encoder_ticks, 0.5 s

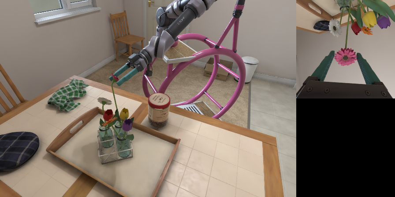R joints -102 60 -57 110 -151 23 -148, 688 464 1080, 88 34 -35, -28 94 20, 67. Camera 747 1063 1435, -25 -75 -61, -95 31 1
886,2728,1402,3295,333,2311,365,67

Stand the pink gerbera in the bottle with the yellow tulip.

892,2815,1437,3267,373,2343,385,65
